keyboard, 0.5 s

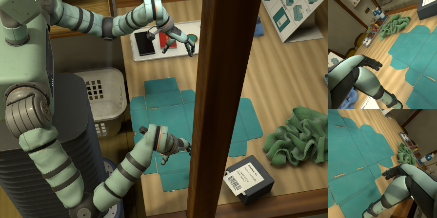R 28 1164 698, -10 99 -5, 86 11 49, 81, tips 13 -10 103, 18 89 104, 3 90 105. L 37 1066 1082, -7 100 1, -99 -7 8, 81, tips 13 10 103, 18 -89 104, 3 -90 105. Base. Camera 2082, -1 79 61, 100 1 0

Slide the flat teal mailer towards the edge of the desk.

R> d43 f28 s12 L> a24 f102 w24 e5 j2
